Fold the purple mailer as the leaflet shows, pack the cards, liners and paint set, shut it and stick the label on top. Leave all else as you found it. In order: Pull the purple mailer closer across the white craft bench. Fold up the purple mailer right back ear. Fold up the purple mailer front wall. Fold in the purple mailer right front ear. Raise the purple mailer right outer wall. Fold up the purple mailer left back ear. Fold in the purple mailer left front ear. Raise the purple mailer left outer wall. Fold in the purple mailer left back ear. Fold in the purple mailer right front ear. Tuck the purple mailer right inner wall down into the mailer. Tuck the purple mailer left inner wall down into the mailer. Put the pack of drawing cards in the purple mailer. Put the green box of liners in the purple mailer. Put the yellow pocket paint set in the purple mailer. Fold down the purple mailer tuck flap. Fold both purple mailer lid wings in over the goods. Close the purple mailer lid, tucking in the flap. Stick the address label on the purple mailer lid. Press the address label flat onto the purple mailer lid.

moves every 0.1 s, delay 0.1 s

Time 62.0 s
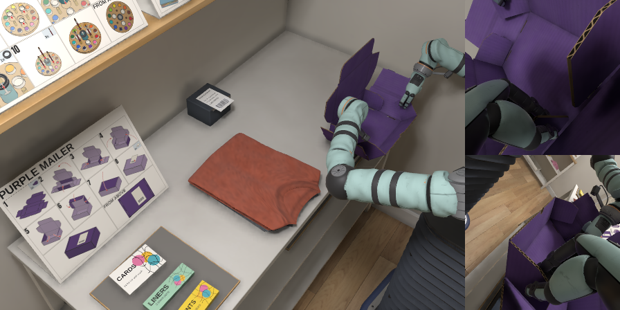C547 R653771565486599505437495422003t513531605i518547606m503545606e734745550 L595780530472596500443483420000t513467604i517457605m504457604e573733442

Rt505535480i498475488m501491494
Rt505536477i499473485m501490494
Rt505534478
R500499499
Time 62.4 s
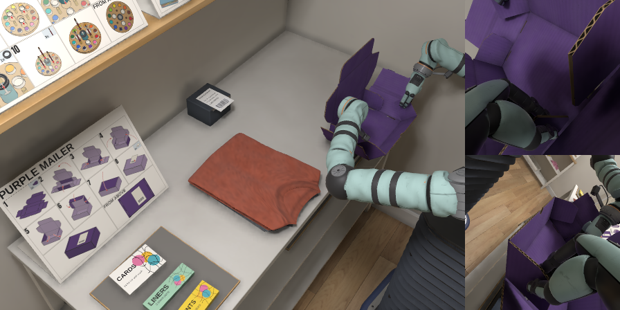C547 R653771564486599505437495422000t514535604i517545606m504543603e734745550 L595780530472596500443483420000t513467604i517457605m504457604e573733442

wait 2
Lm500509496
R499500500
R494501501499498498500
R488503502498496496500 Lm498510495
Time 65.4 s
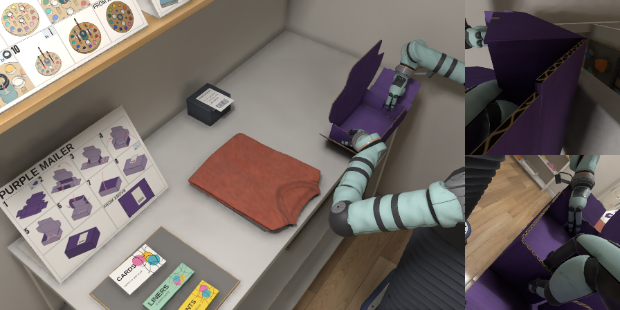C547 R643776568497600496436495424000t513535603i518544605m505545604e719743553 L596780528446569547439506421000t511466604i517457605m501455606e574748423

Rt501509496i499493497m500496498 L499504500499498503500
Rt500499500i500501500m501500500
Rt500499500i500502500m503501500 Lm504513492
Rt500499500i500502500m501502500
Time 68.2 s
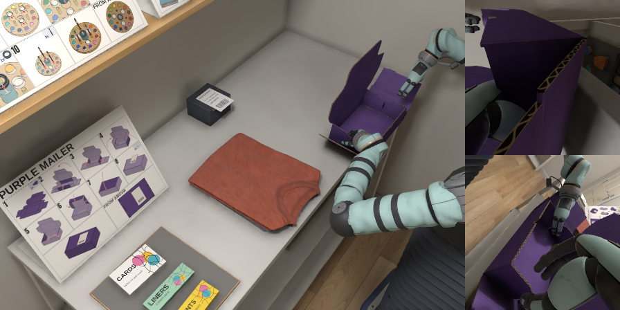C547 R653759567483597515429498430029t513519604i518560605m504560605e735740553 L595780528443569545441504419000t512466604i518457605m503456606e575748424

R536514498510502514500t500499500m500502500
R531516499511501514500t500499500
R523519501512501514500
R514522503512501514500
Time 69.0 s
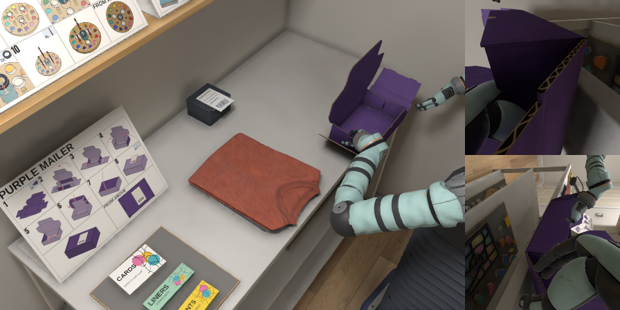C547 R671776570446570546429490430032t513517604i518561605m504562605e751767515 L596780528443569545441504419000t512466604i518457605m503456606e575748424

R501521506511501511500
R492513511507501508500
R485507514504500504500
R480502516502500502500 Lm502516489
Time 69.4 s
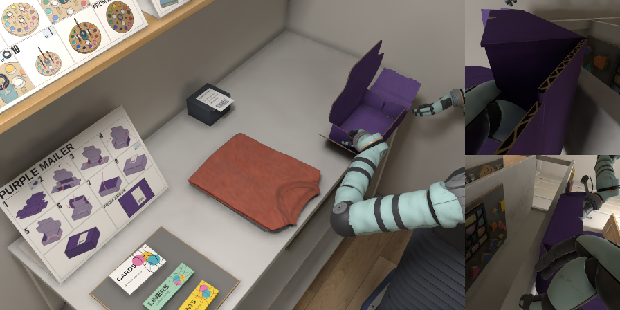C547 R670784574436555554430488429032t513517604i518561605m504562605e743774504 L596780528443569545441504419000t512466604i517457605m503456606e575748424

R481494512498499502500
R487485502491496503500
R490482495486495504500m500499500
R491483493484496504500
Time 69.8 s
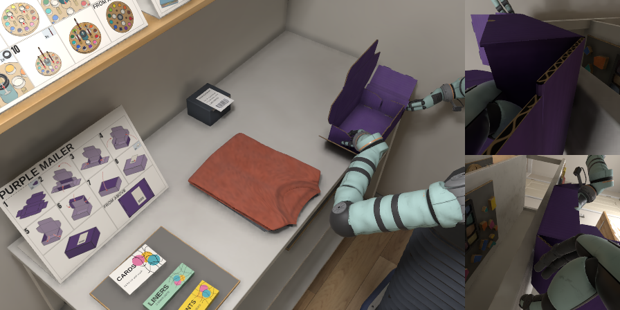C547 R662781577432556547434480428032t513517604i518561605m504562605e739773511 L595780528443569545441504419000t512466604i517457605m503456605e575748424

R491486493483497503500t500501500e498495513
R492488493482499502500
R491489493481499501500t500502500i500499500
R490491492482498499500t500506499i500496499m500498499
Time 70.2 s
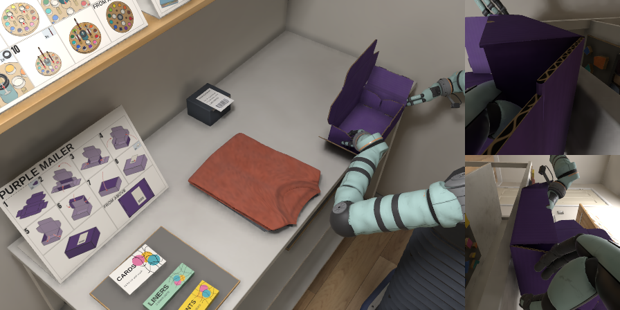C547 R658776574428564529437458434031t513518604i518561605m504560605e739771517 L595781528443569545441504419000t513466604i517457605m503457605e575748424

R489491493482498497500t501511498i500493499m500497499
R489492494482497496500t501515497i499490498m500495499
R490488496486499495500t501512497
R493481497492505493500t499493501i500504501m500503501
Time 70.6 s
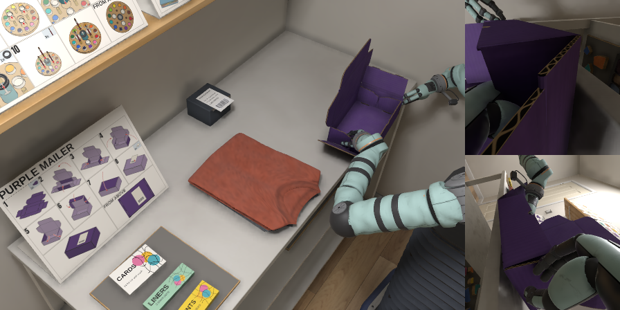C547 R654773571431572508437445445013t514529602i517553604m504555604e739767524 L595781528443569545441504419000t513466604i517457605m503458605e575748424

R495476497497510490500t499490503i501506502m500504502 Li498523486m501513491
R496473498501512489500
R497475498501510492500
R496479497500505496500e500493510
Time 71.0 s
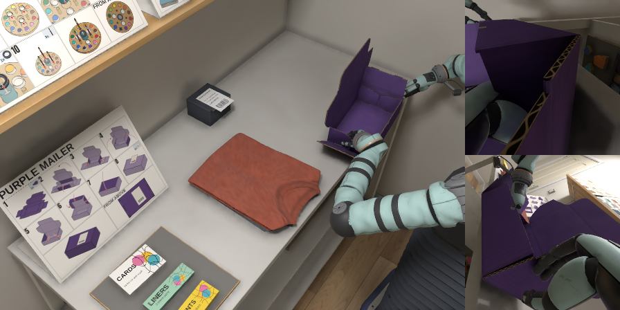C547 R652763570444582514422454458023t513522605i518556605m504558605e742763529 L595781528443569545441504419000t513466604i517457605m504458605e575748424

R494486496499497500500t500497500i500505500m500502500e494496509
R493494495497490504500e490498508
R493499494495486507500t500496500i500508501m500503500
R493500494495485508500i500508501
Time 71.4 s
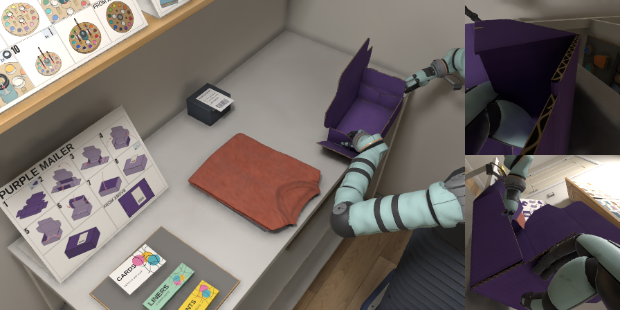C547 R649758568442581507426451454027t513519605i518557605m504560606e741761533 L595781528443568545441504419000t514466604i517457605m504458604e575748424

R493502494496486506500t500496500i500512501m500504500
R493503495497487503500i500511500
R493504495498489501500t500496500i500513500m500503500
R493504496498490500500t500496500i501514500m500504500
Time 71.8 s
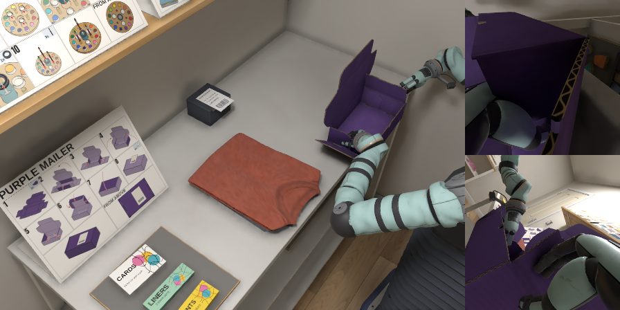C547 R647759566436576489441442444035t512516605i517562605m504564606e736760537 L595781528442568545441504419000t513466604i518457605m504458605e575749424

R493505496498490500500t500496500i501512500
R494506495498490499500t500495500i501513500m500505500
R494508494499492496500i501512500
R493510494500493492500t500495500i501512499m500505500
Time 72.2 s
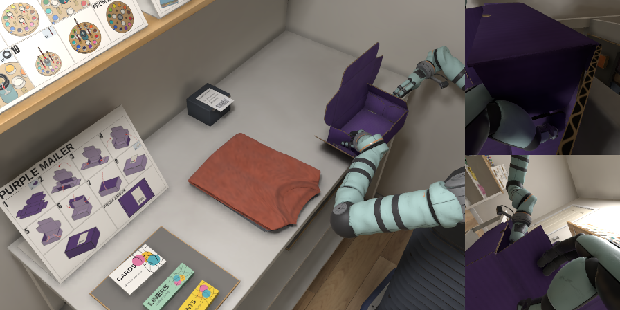C547 R645762565440576477449441437047t512511605i518572605m504568606e731757541 L595781528442568545441503419000t513466604i518457605m504457605e575749424

R493511494501494489500t500496500
R494510494503495487500
R496510496505496485500i500501500
R496510497506496483500i500494501
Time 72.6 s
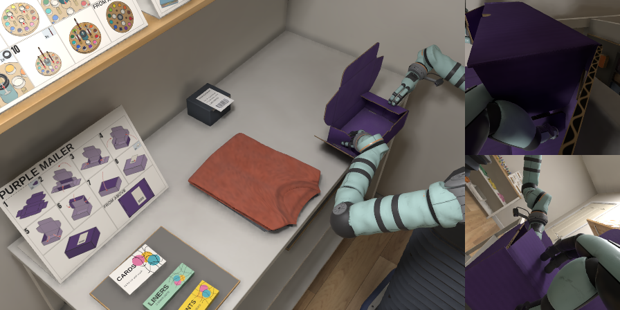C547 R643767563455586475446451432058t512507605i518582604m503572605e727753545 L595781528442568545441504419000t513466604i518457605m504457605e575749424

R497510498506495483500t500503500i499491501m500497500
R498511499505496483500i500491501
R499511500505498485500i500493500m501500500
R500510500506499489500t500503499i500499500
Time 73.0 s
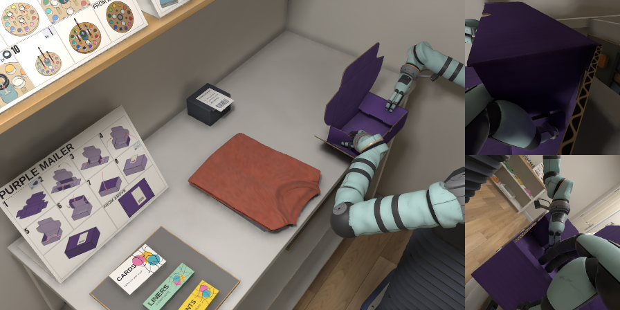C547 R642772562479596480440471425052t512509605i518573605m503572605e723747551 L595781528442568545441504419000t513466604i518457605m504457605e575749424

R501509501506499492500
R502508501506499494500t500504500
R502506501505500496500t500504500 L501500499
R502505501504500498500t500504500m499500500 L501498499498499500500
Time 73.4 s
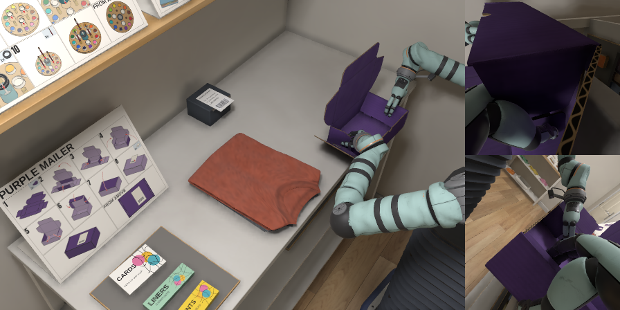C547 R643776563490599487439484423050t512512604i518574605m504574605e721745552 L595781528442568545441504419000t513466604i518457605m504457605e575749424

R502505501503500498500t500504500 L501496499497498499500
R502505501t500503500 L502494499498498499500
R502504501503500498500t500503500 L502494499498499499500
R501502500506500496500t500503500
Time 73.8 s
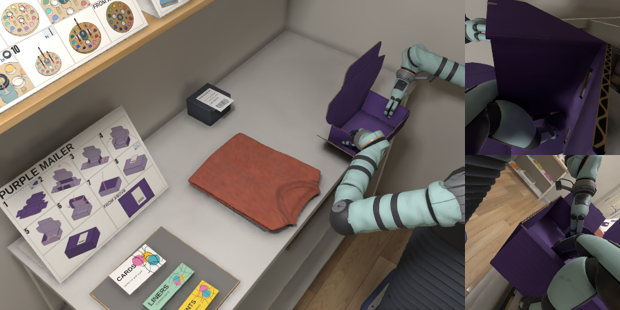C547 R643778564493599491438488422046t513516604i518574605m503574605e721745552 L596779528443571542443502418000t513466604i518457605m504457605e575748425

R499501498508500494500
R499503497510500492500i500495501m500498501
R499503497510500492500t501513497i500487500m500494500
R499502498509500493500t503526491i499478498m501489499
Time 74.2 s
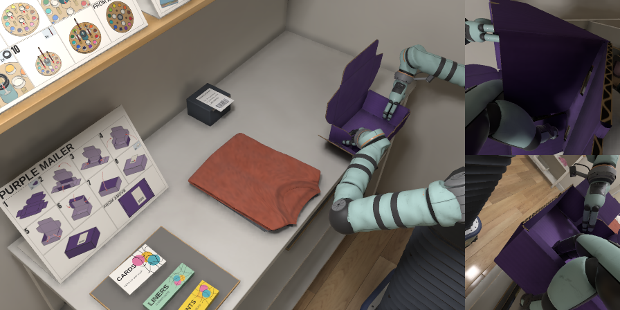C547 R643780564503600504438505422042t513518604i518573605m503574605e720744553 L596779528443571541443501418000t513466604i518457605m504457605e575747426

R500501499505500496500t503526490i499480497m501490498
R502499500500500500500t503523490i499482496m500491498 Lt505464478i498522488
R502498501496500503500i500486496e500505497
R502497502492500506500t502518491i500481493m500489498
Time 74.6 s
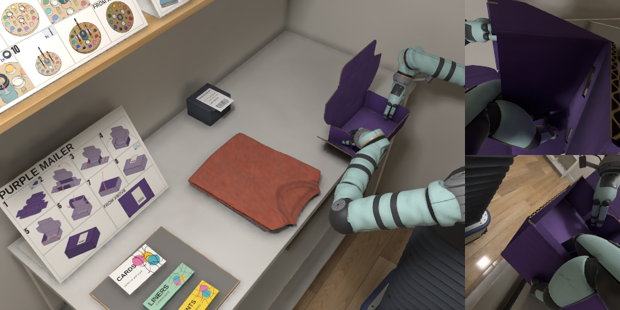C547 R644781564507599508438511422008t515539598i517557604m504562603e720743554 L596779528443571541443501418000t513466604i518457605m504457605e575747426

R502498502490500508500t502518491i500479492m500489498 Lt504465478i498523486
R503498502490500509500t501518491i499478492m500490498
R504498502490500509500t502519490i499477491m500492498
R504499503489500508500t502520489m501491497
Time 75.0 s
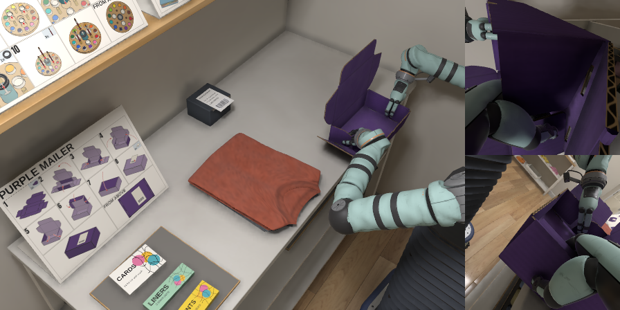C547 R644780565494600493438491422003t514541599i517556604m503557603e721745552 L596779528443571541443501418000t513466604i518457605m504457605e575747426

R503499502490500508500i500476490m501490497
R502498501492500507500t502522487i498478490m500492497
R501497500494500505500
Rt501525485i495481491 Li498521488
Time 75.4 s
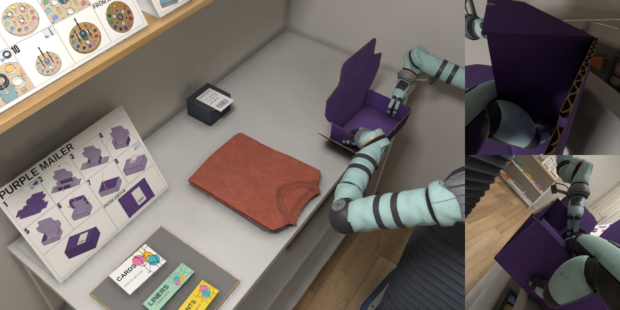C547 R645781566485597481439476424003t516537601i524552604m504553603e721747551 L596779528443571541443501418000t512466604i518458605m504456605e575747426

R501497499
hold
Rt503527484
hold
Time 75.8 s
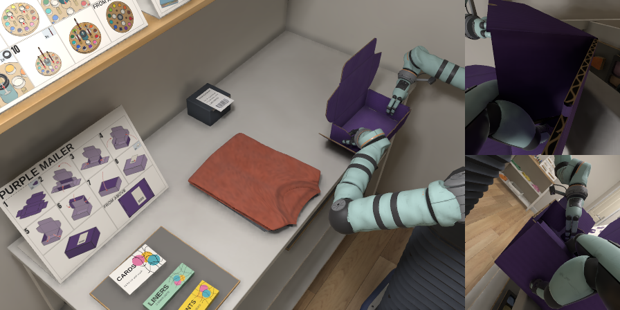C547 R645781566485597480439475425004t513537601i515553604m503553603e721747551 L596779528443571541443501418000t512466604i518458605m504456605e575747426

hold
R500497498497499498500t503520489i502486495m501497498
R499498499496499493500t502516492i502489496m501499499 Lt507464477
R498499499496499489500t502512495i502491498m501500500
R497499499495498486500t502510496i501493498
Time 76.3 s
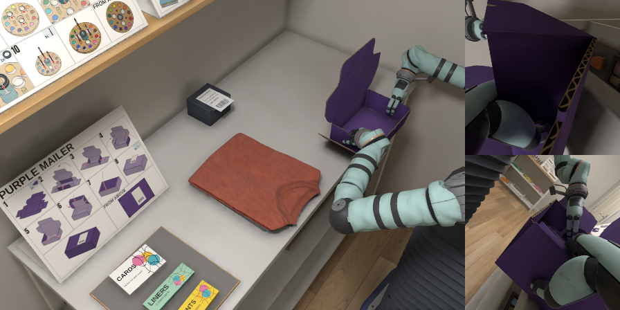C547 R645780566491597478439477425004t512537601i516553604m503554603e719745552 L596779528443571541443501418000t512466604i518458605m504456605e575747426

R497499499495498485500t502508497i501493498
R498500499496499484500t501507498i500493498m500499500
R498500499497499485500t500506498i500494498m500500499
R498501499497499486500t500507498i500493498m500498500
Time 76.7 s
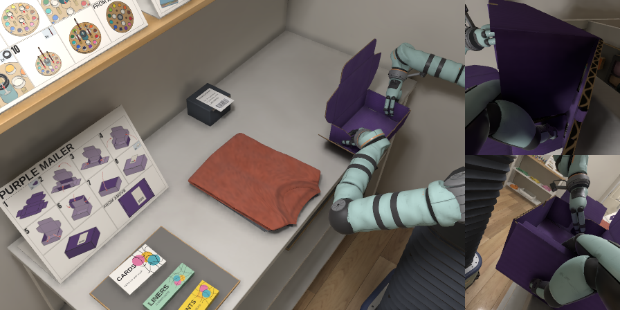C547 R645781566513595471436486424005t513537602i517554605m504555604e710739556 L596779528443571541443501418000t513466604i518457605m504456605e575747426

R499504499497499490500
R499507499497499493500t501506498m500498500
R500512499497499494500
R500515499497500494500t501507497
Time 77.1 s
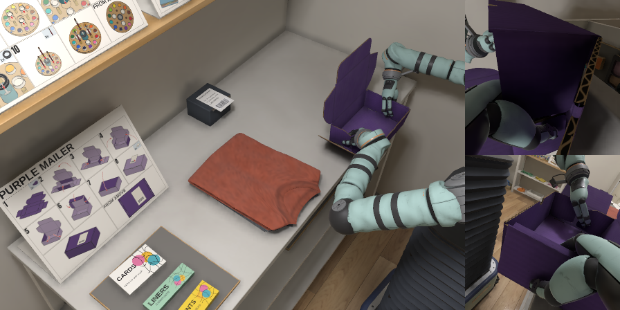C547 R644781566528591468436492424005t513537602i518554605m504555604e702735556 L596779527443571541443501418000t513466604i518457605m504456605e575747426

R501515499
Rt500505498i500495499m500499500
Rt500502500i500498500
R501515498t500499500i500501500m500501500
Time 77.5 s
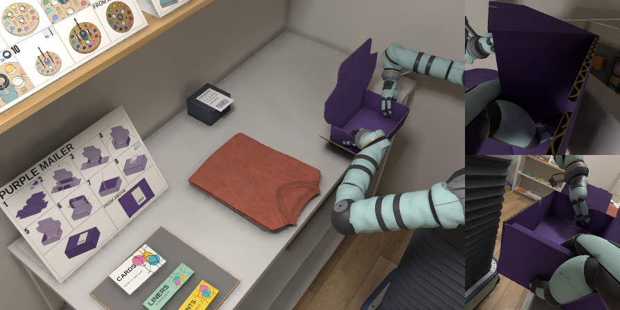C547 R644781566527591468436492424005t514537602i518554605m504555604e700735556 L596779527443571541443501418000t513466604i518457605m504456605e575747426

Rt499499500i500501500m500501500
Rt499498500i500502500m500503500 Lm500516490
Ri500503500
Ri500501500m500501500
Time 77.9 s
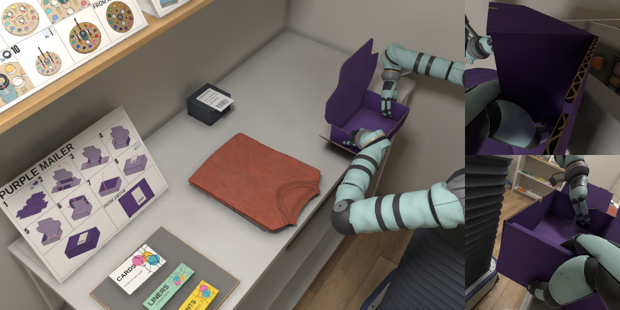C547 R644782566527591468436492424009t514534603i518555605m504556604e700735556 L596779527443571541443501418000t513466604i518457605m504456605e575747426

Ri500499500m500498500
Ri500497500m500496500
hold
hold
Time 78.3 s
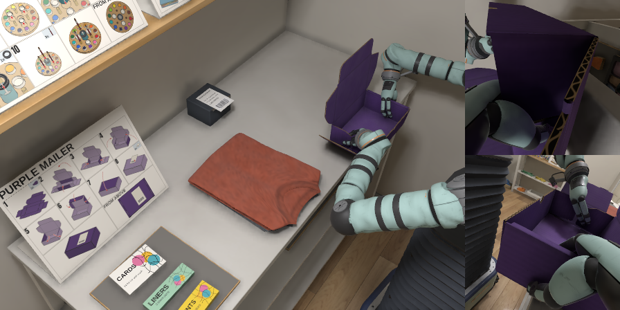C547 R644782566527591468436492424010t514533603i518556605m504556604e700735556 L596779527443571541443501418000t513466604i518457605m504456605e575747426

Rt500499499
R502513499497500494500t500500499
R502507497500499497500t500499500i500501500m500501500
R502500496504499501500m500500499
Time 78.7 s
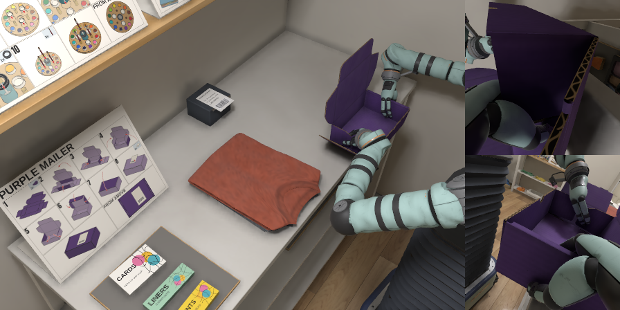C547 R644782566526592469436492424009t514533602i518555605m504554604e700736556 L596779527443571541443501418000t513466604i518457605m504456605e575747426

R502492494507500505500t500491501i500503500m500503500
R502483492510500509500t500492501i500501500m500501500
R502477491511500512500t499489501i500504500m500505501
R502477492512499513500t499493501i500502500m500503501
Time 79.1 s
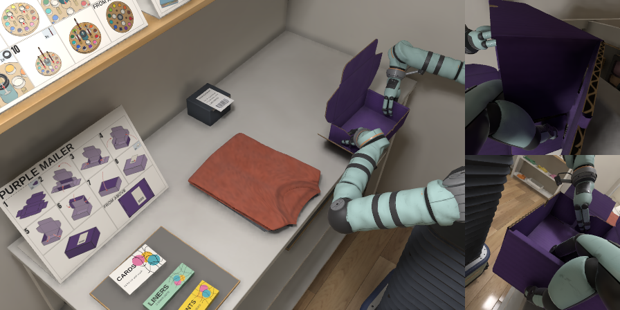C547 R643778565515597482437495423018t513526603i518557605m504556604e711738557 L596779528443571541443501418000t513466604i518457605m504456605e575747426

R500478494511499511500t499492501i500505500m500506501
R499479495508500509500t500496501i500502500m500502501
R498480496505500505500t500493500i500506500m500506500e505499500
R498480497503500501500t500497500i500502500m500502500e498494502
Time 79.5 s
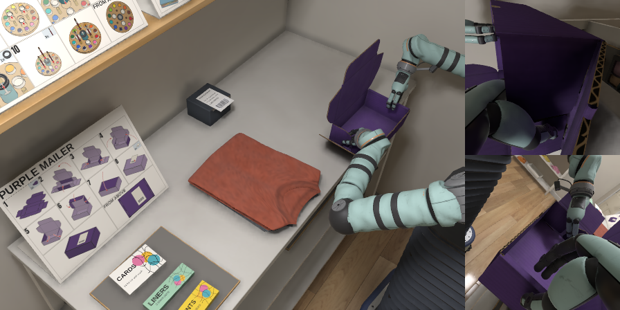C547 R643768563499600497438497422030t512519604i518561605m504561605e721738556 L596779528443571541443501418000t513466604i518457605m504456605e575747426

R498480496501500499500t500493500i500506500m500506500e496490505
R499482496501500499500e496490505
R500489497
R500495498
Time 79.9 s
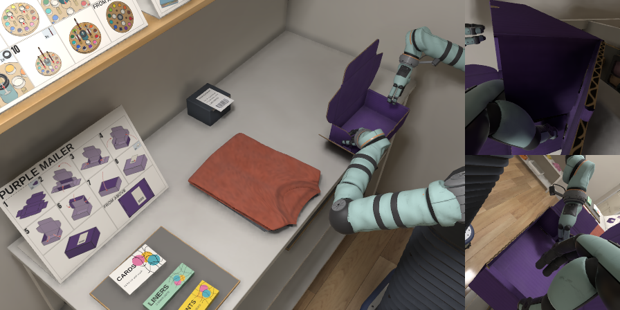C547 R642761562500600500438500422040t512513604i518566605m504566605e720735558 L596779528443571541443501418000t513466604i518457605m504456605e575747426

hold
hold
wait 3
R500498498
hold
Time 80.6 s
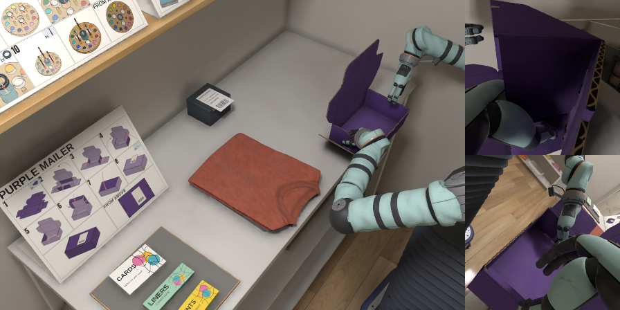C547 R642760562500600500438500422044t512511604i518567605m504567605e720734558 L596779528443571541443501418000t513466604i518457605m504456605e575747426

hold
hold
R496498497500504500500t500498500i500502500m500502500
R491498494500509500500
R488498492500512500500t500496500i500505500m500504500
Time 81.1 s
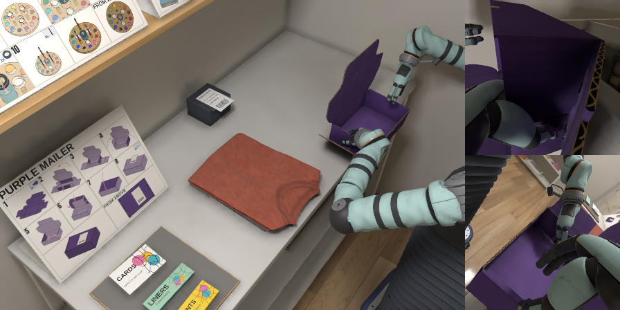C547 R642760562500600500437500422044t512511604i518567605m504567605e720734558 L596779528443571541443501418000t513466604i518457605m504456605e575747426

R487498491500513500500t500498500i500502500m500502500
R487498491501513500500t500495500i500505500m500505500
R487498491501513500500t500498500i500502500m500502500
R487498492500513500500t500494500i500506500m500506500
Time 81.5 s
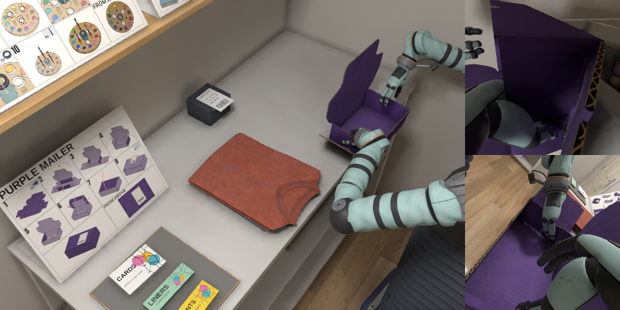C547 R636760558500600500422500437051t512508604i518571605m504571605e719736557 L596779528443571541443501418000t513466604i518457605m504456605e575747426

R488498492500513500500t501498500i500502500m500502500
R488498491500513500500t501493500i500506500m500506500
R487500491500514500500t500498500i500502500m500502500
R487509492500515501500t500495500i500505500m500505500e494513494
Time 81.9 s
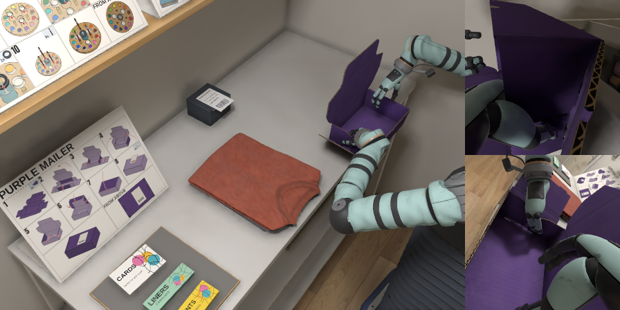C547 R630760555501600500411501454060t513503605i518576605m504576605e717737557 L596779528443571541443501418000t513466604i518457605m504456605e575747426

R489519492500516501500e496519490 Lt505471484i498516492m500512492
R491529493501517500500t500497500e499522486 Lt501490496i499506498m500504498
R493534495501516500500e500523484 Lt500501500i500499500m500499500
R496531495500512500500
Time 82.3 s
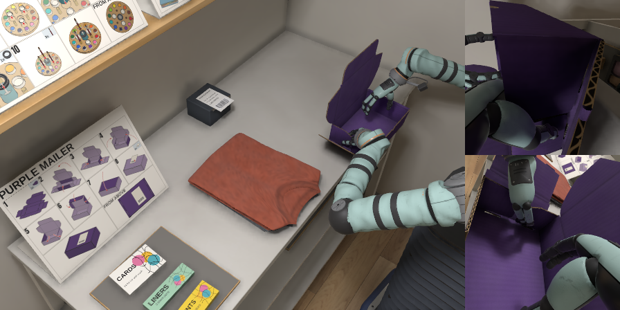C547 R625768552501600500403501477069t513499605i518580605m504580605e716744553 L596779528443571541443501418000t513466604i518457605m505456605e575747426

R498525496500508500500 Lt500501500i500498500m500498500
R499520498 Lt500501500i500498500m500498500
R500517499501501501500 Lt500505500i500494500m500494500
R501515499 Lt500508500i500492500m500493500
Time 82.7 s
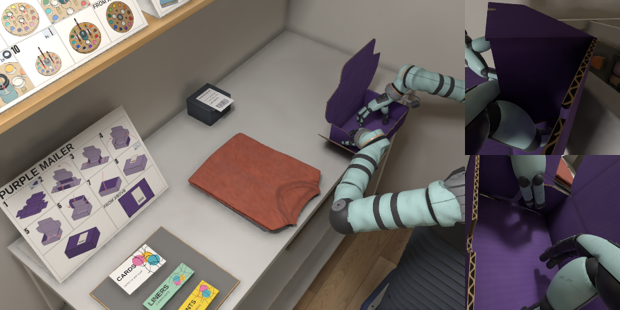C547 R623780551501600499400501490070t513498605i518581605m504580605e717751548 L596779528443571541443501418002t513469605i518455605m504454605e575747426

R501513499 L501497499t500502500i500497500m499498500
R501509499 L503490497t500504500i500495500m499496500
L505482496t500501500
L506478496t500503500i500495500m500496500
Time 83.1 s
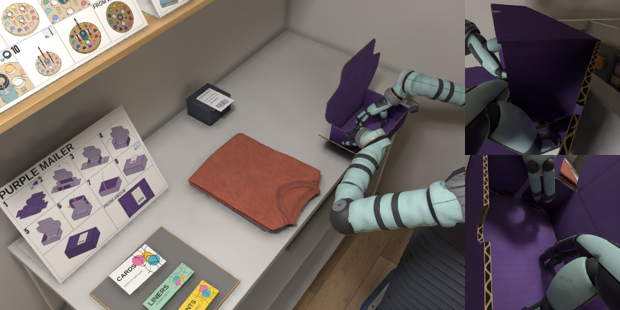C547 R623784551499600501400499491070t512498604i518581605m503580604e717753546 L596777527443571541443501418012t513474605i518449605m504449605e575747426

Rm500502501 L506478496499500498500t500501500i500498500m500498500
Rt501501500i499500500m500502502 L506481494495499493500t500502500i500497500m500497500
L506485492492499489500t500502500
Rm501503502 L506486491490500487500t500503500i500498500m500498500
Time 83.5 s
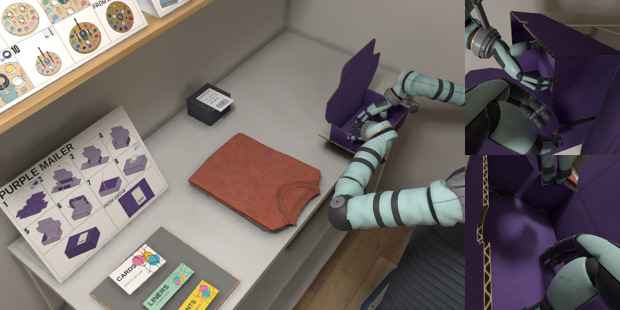C547 R623784551499600500400499491070t512497604i518580605m503579604e717753546 L599770525445573540443502418018t513476605i518445605m503445605e572743427

L505487490489500486500i500498500m500498500
L506487490490500485500t500502500
Rt501502501 L506486490490500485500t500502500i500498500m500498500
Rm500504502 L506487490489499485500
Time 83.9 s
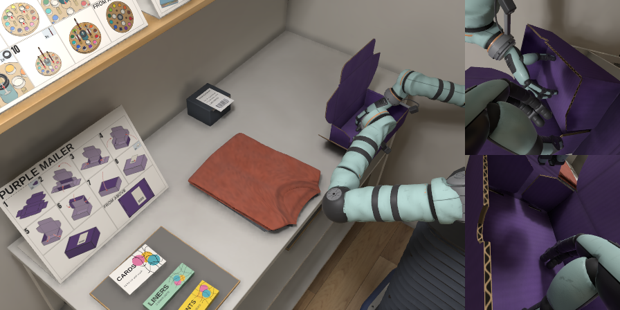C547 R623784551499600501400499491070t512497604i517580605m504579605e717753546 L603764520463589526444501417023t512479605i518442605m503442605e569737428

L506487491489499485500t500502500i500498500m500498500
Rm500505502 L505488492491500487500i500499500
R502509500t502502500 L504490493492500489500
hold
